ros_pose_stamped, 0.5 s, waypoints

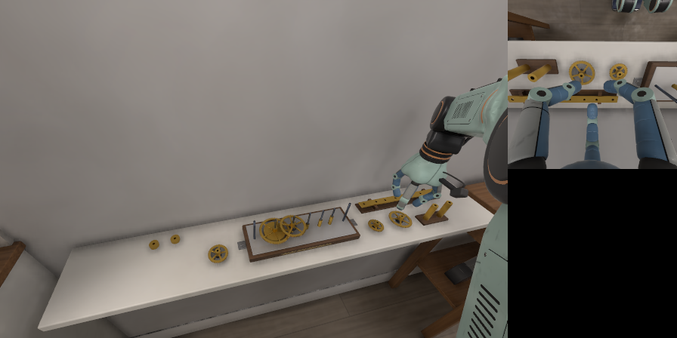R 382 -319 100, 0 0 -100, 50 87 0, 40, tips 0 -28 147, 24 14 147, -24 14 146. Base. Camera 65 190 558, 75 -18 -63, -23 -97 0
pose: {position: {x: 0.3825, y: -0.3187, z: 0.0995}, orientation: {x: -0.258, y: -0.966, z: -0.002, w: 0.001}}
gripper: {position: 0.0396}
thumb: {thumb_x: 0.0000, thumb_y: -0.0276, thumb_z: 0.1469}
index: {index_x: 0.0243, index_y: 0.0141, index_z: 0.1466}
middle: {middle_x: -0.0241, middle_y: 0.0139, middle_z: 0.1464}
base: {forward: 0.0000, left: 0.0000, turn_left: 0.000}

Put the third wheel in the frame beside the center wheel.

pose: {position: {x: 0.3803, y: -0.3416, z: 0.0474}, orientation: {x: -0.261, y: -0.965, z: 0.001, w: 0.002}}
gripper: {position: 0.0400}
thumb: {thumb_x: 0.0000, thumb_y: -0.0277, thumb_z: 0.1471}
index: {index_x: 0.0245, index_y: 0.0143, index_z: 0.1467}
middle: {middle_x: -0.0240, middle_y: 0.0145, middle_z: 0.1466}
